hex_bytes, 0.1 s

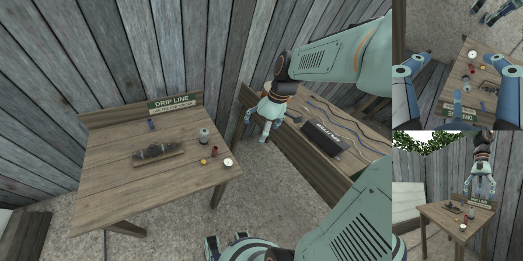R 260 422 375, 0 100 0, -98 0 -22, 110, tips 0 -65 147, 53 31 147, -53 31 147. Base. Camera 700, 0 76 66, 100 0 0

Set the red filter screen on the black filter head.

7928CF8E27EF80B7A65988008298037DD7ED8028237ED802800800800
